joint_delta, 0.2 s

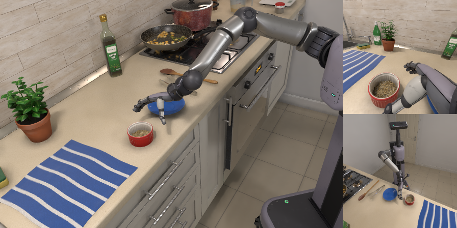R joints 114 25 42 78 52 36 -30, 714 -120 73, 54 44 -72, 66 -75 3, 81, tips 12 -28 92, 17 105 94, 3 105 95, -11 106 92. Torso joints 755. Camera 743 708 695, -11 -79 -60, -98 19 -8

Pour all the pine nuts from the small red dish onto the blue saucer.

R431441508399498478508500t500502501i500496504m500495504r500496504
